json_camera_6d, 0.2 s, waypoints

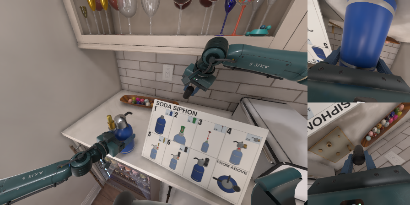R 171 -57 489, -4 45 89, -76 -59 26, 32. L -145 152 526, 52 -29 81, -85 -30 44, 90. Base. Camera 528, 0 -83 -56
{"right": {"position": [0.171, -0.057, 0.489], "rotation": [-0.648, 0.669, -0.365, -0.761, -0.594, 0.261], "gripper": 0.032}, "left": {"position": [-0.145, 0.152, 0.526], "rotation": [-0.115, 0.908, 0.402, -0.849, -0.300, 0.435], "gripper": 0.090}, "base": [0.000, 0.000, 0.000]}

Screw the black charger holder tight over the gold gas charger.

{"right": {"position": [0.126, -0.076, 0.460], "rotation": [-0.463, 0.765, -0.447, -0.886, -0.410, 0.216], "gripper": 0.022}, "left": {"position": [-0.144, 0.153, 0.526], "rotation": [-0.117, 0.909, 0.400, -0.852, -0.299, 0.429], "gripper": 0.075}, "base": [0.000, 0.000, 0.000]}
